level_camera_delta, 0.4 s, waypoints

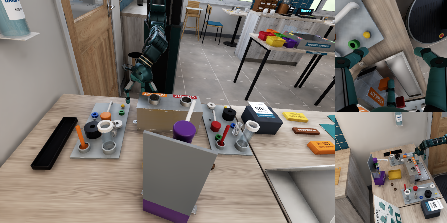R -77 451 653, 1 100 -6, 84 3 54, 115, tips 0 -67 152, 58 33 153, -56 32 153. Base. Camera 505, 6 62 78, 100 -10 0

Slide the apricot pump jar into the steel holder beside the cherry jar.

R499499518499501500501t500501500i500500500m498501500 B500500500
